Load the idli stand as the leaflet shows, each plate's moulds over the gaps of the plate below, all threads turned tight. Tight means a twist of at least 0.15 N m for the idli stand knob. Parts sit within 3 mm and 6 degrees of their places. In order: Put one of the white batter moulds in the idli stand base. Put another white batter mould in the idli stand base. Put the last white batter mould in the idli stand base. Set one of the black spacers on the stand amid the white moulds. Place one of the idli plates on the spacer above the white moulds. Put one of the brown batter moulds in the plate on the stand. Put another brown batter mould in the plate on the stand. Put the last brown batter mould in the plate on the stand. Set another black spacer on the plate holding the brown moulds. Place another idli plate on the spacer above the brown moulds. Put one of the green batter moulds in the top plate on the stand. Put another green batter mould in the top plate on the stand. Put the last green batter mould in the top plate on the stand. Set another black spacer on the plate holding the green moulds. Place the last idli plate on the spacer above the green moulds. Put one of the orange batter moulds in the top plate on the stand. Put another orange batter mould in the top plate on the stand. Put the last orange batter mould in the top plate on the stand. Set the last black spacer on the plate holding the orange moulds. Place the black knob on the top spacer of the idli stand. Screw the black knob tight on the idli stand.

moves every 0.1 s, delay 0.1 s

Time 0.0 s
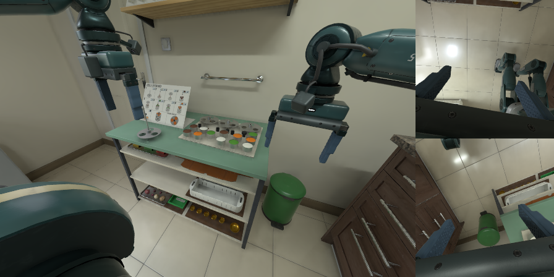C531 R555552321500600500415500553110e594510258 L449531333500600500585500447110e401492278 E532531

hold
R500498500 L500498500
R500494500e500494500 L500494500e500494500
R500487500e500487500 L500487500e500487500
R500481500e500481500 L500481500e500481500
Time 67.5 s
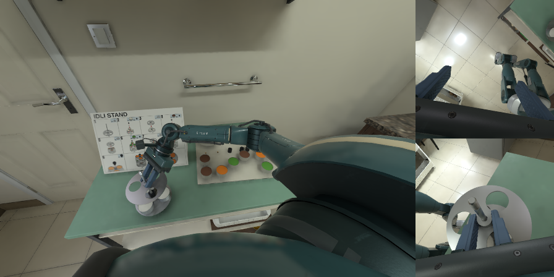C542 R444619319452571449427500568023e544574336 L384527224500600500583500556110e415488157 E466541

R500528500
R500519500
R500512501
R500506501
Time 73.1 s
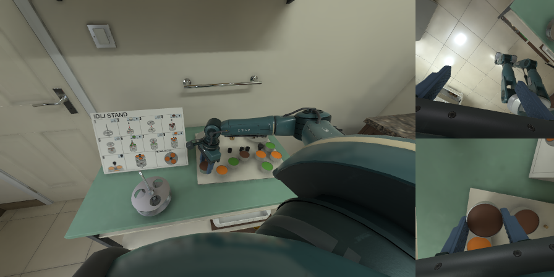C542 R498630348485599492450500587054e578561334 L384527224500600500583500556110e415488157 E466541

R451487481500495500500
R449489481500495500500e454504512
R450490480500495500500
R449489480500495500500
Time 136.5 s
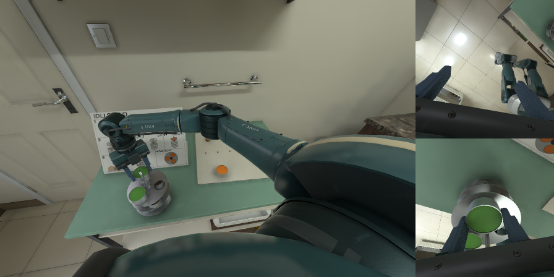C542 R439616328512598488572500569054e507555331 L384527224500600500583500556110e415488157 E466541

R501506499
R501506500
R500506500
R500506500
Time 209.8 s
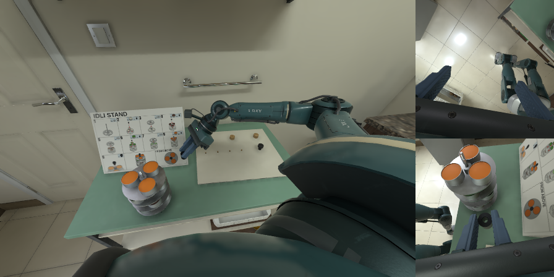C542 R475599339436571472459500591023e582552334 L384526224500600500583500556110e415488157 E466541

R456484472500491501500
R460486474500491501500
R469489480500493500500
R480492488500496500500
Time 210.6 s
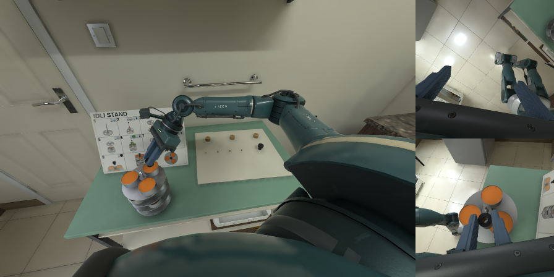C542 R451591325442571461444500583023e558551342 L384526224500600500583500556110e415488157 E466541

R497500497
R492500494
R485500490
R481501488
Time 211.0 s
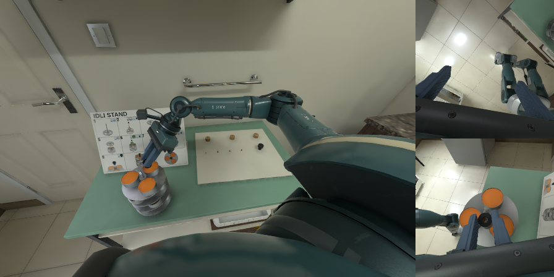C542 R449591323442571461444500583023e557552342 L384526224500600500583500556110e415488157 E466541

R484502489
R490503493
R496502497
R499501499
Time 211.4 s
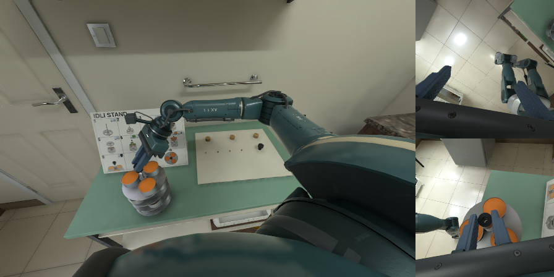C542 R443592319442571461444500583023e551552343 L384526224500600500583500556110e415488157 E466541

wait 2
R500501500
R500503500
R500505500
R500506500
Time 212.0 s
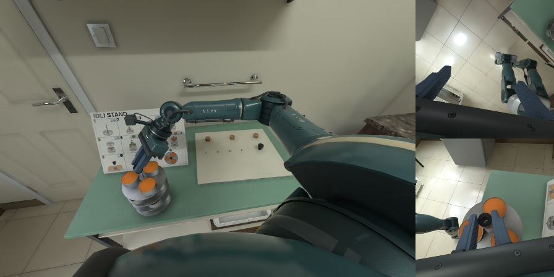C542 R443593319442571461444500583023e550553343 L384526224500600500583500556110e415488157 E466541

R500506500
R500505500
hold
hold
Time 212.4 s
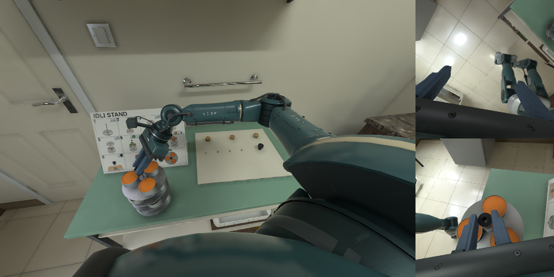C542 R443595319442571461444500583023e550554342 L384526224500600500583500556110e415488157 E466541

hold
R500503500
R500507500
R500513501
R500516501
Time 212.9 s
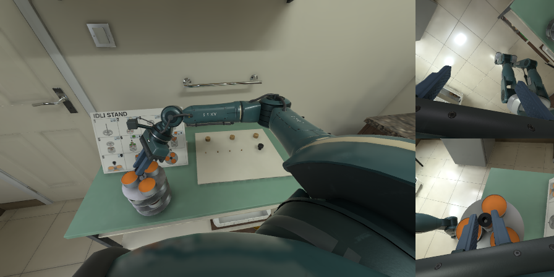C542 R443597319442571461444500583023e550554342 L384526224500600500583500556110e415488157 E466541

R500515500
R500510500
hold
R500502500
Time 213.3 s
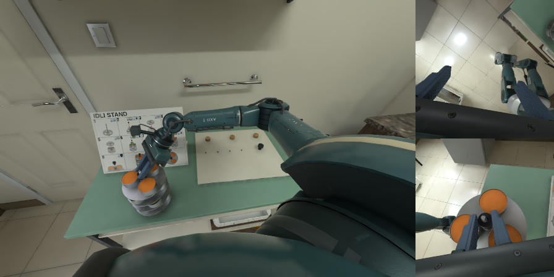C542 R443602319442571461444500583023e550557342 L384526224500600500583500556110e415488157 E466541

hold
hold
R500500500
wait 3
R500500500500500500510
hold
hold
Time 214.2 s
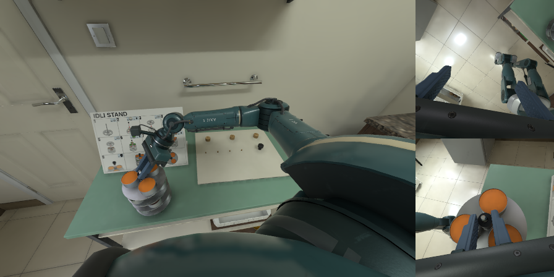C542 R443602319442571461444500583023e550557342 L384526224500600500583500556110e415488157 E466541

hold
R502499502
R507494505
R516489510
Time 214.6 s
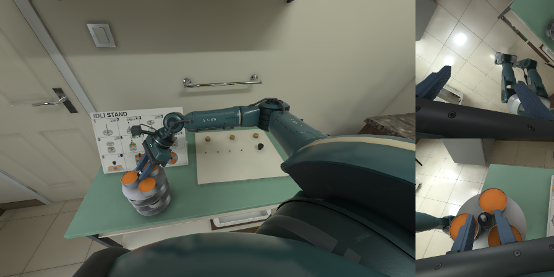C542 R444602319442571461444500583033e551557342 L384526224500600500583500556110e415488157 E466541

R528483518501501499500
R539486525502504497500
R549498530503508494500
R554512532504511492503
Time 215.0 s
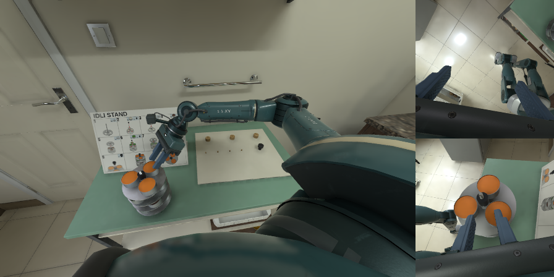C542 R455596326442573463446500584033e561554341 L384526224500600500583500556110e415488157 E466541

R557517533505512491500
R558518533504513490504
R559518533504513490500
R559518533504513490500e535489481
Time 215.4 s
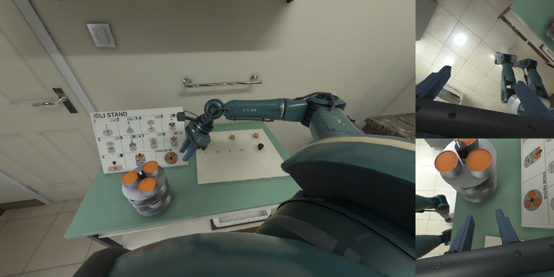C542 R478602340446581478461500592037e580550335 L384526224500600500583500556110e415488157 E466541

R559517533503513490500
R558516533502513489503
R558517532502512489500
R558517532502512489500
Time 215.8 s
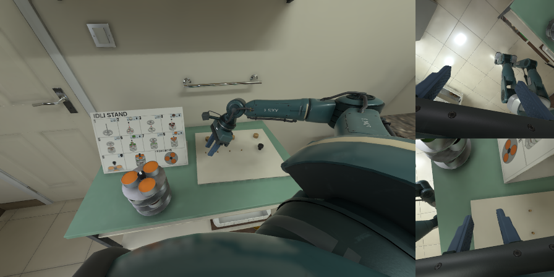C542 R503609354456589491480500598040e594546327 L384526224500600500583500556110e415488157 E466541

R560517532501513489500
R559516532501513489500
R560516532500513489500
R560516531500513489503
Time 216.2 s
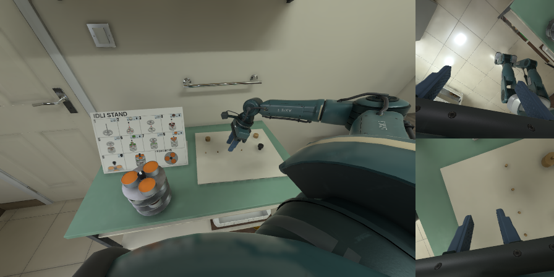C542 R530617369471596500500500600040e600545321 L384526224500600500583500556110e415488157 E466541

R559516531500513489500
R559516531499513489504
R560516531498513490500
R558516530498513490500
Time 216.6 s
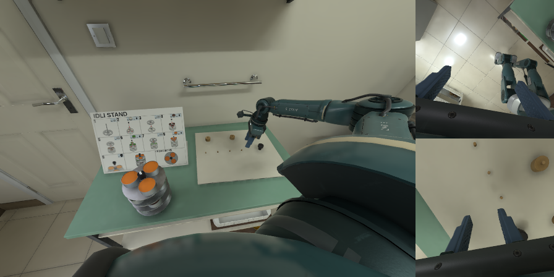C542 R556623382486599502519500598044e602545320 L384526224500600500583500556110e415488157 E466541

R554517528498512490500e487505513
R546517524498510491500
R530516517499506495500
R514514507500503497500
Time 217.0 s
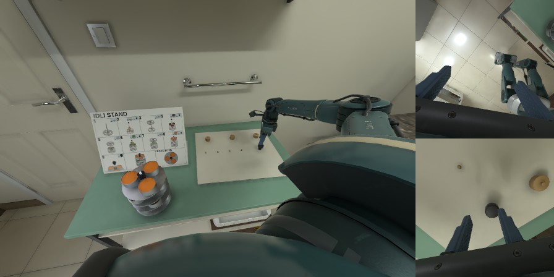C542 R577630392499600500534500594044e597547324 L384526224500600500583500556110e415488157 E466541

R504507503
hold
R500500500500500500500
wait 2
R500504500
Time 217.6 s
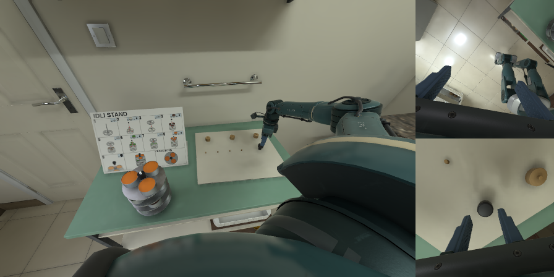C542 R579633393500600500536500593044e595549326 L384526224500600500583500556110e415488157 E466541

R500509501
R501517501
R500521500
R500519500
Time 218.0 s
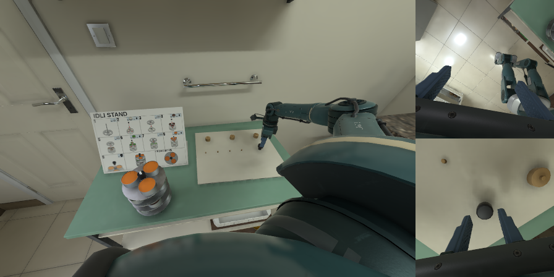C542 R579637393500600500536500593044e594550327 L384526224500600500583500556110e415488157 E466541

R500513500
hold
R500502500
hold
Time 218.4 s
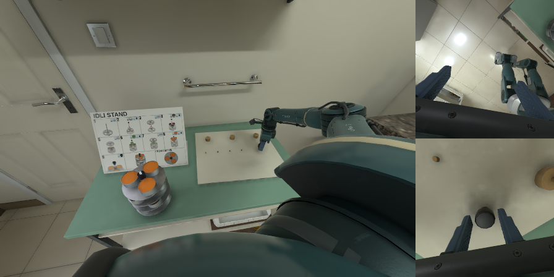C542 R579643393500600500535500593044e591553328 L384526224500600500583500556110e415488157 E466541

R500500500500500500460
R500500500500500500460
R500500500500500500460
R500500500500500500467
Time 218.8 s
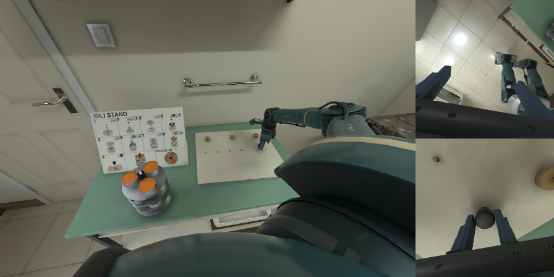C542 R579643393500600500535500593031e591553328 L384526224500600500583500556110e415488157 E466541

hold
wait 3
R500492500
R500482500
R499469499
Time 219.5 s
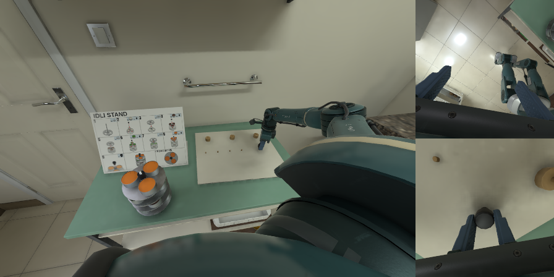C542 R579642393500600500535500594030e592553327 L384526224500600500583500556110e415488157 E466541

R494463497500498500500
R480466490500494500500
R465476482499489500500
R456483478499486500500
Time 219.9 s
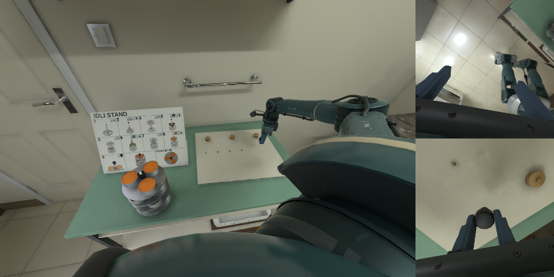C542 R576628392500600501532499595030e597547324 L384526224500600500583500556110e415488157 E466541

R454486476500486500500
R453487475500486500500
R453487476499486500500
R452487476499485500500
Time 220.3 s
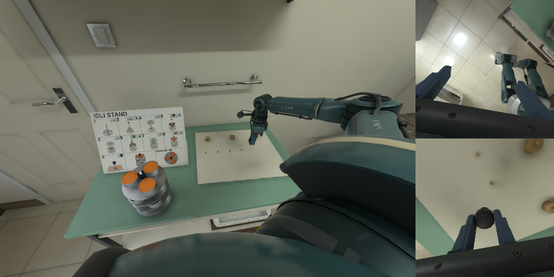C542 R557622382501600501513499599030e599545323 L384526224500600500583500556110e415488157 E466541

R454487476500485500500e490499509
R453487476500486501500e489496510
R453487476499486500500e485499512
R453487476499485500500e481502514
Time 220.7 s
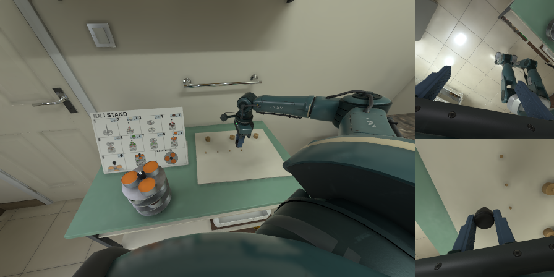C542 R537616372500600501492499600030e595545326 L384526224500600500583500556110e415488157 E466541

R453487475499485500500e478503515
R454487476500486500500e475500516
R452486476500486500500
R453487476500486500500
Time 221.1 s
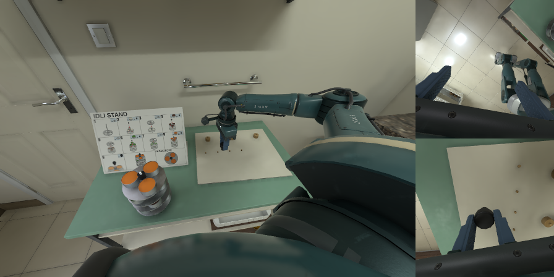C542 R518611362500600500471500596030e586546332 L384526224500600500583500556110e415488157 E466541

R454487476500486500500
R453487476500485501500
R453487476499485501500
R453487476499486500500
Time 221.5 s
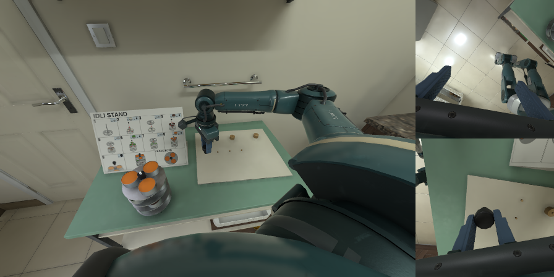C542 R498605352500600501451500587030e572546339 L384526224500600500583500556110e415488157 E466541

R453486476500486500500
R454487476500486500500e455494507
R454487476500486500500e453493504
R454487476500486500500e452494501
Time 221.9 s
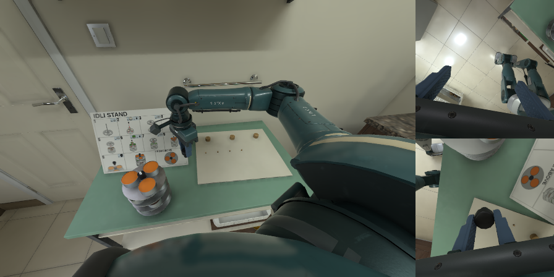C542 R481600343500600500436500577030e553545343 L384526224500600500583500556110e415488157 E466541

R453487477500485501500e452494498
R455488477500486501500
R458488478500487501500
R467490483500490500500
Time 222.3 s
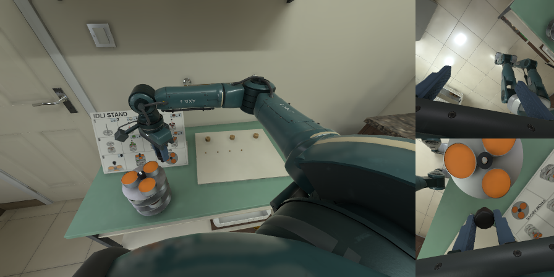C542 R461595333501600500422500562030e533542343 L384526224500600500583500556110e415488157 E466541

R479494490500493500500
R490497495
hold
hold
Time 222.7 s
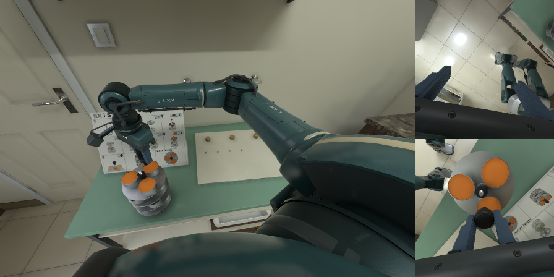C542 R449591327501600500414500551030e523541340 L384526224500600500583500556110e415488157 E466541

R500500500
hold
R498500497
R496500494
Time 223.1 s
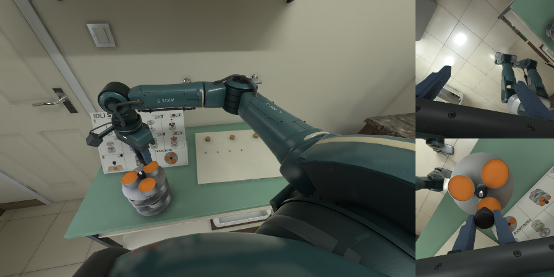C542 R449591327500600500414500551030e522541340 L384526224500600500583500556110e415488157 E466541

R493500489
R491501485
R492502487
R495503492
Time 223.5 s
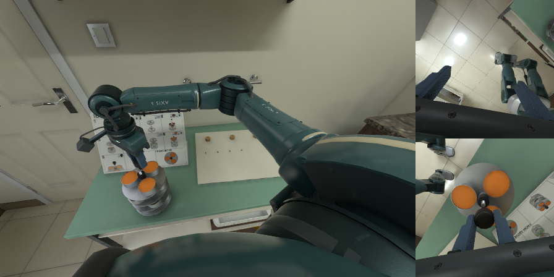C542 R446592323500600500414500551030e519541339 L384526224500600500583500556110e415488157 E466541

R498502497
hold
hold
R500501500
R500504500
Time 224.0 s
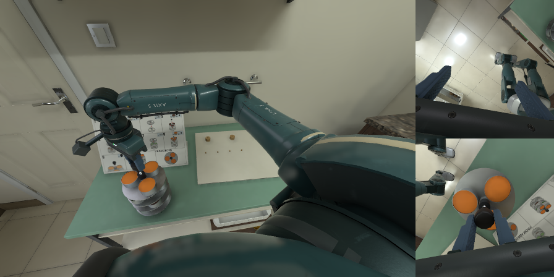C542 R445592320500600500414500551030e518541338 L384526224500600500583500556110e415488157 E466541

R500506500
R500506500
R500506500
R500506500
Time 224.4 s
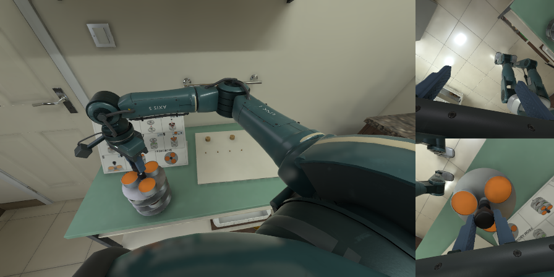C542 R445595320500600500414500551030e518542338 L384526224500600500583500556110e415488157 E466541

R500506500
R500505500
hold
hold
R500505500500523500500
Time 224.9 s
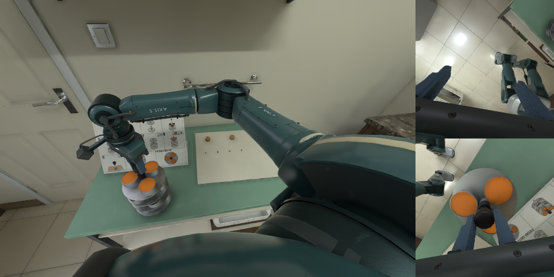C541 R445596321500600500414500551030e517543338 L384526224500600500583500556110e415488158 E466541

R500505500500545500500
R500505499500556500500
R500505499500556500500
R500505499500557500500
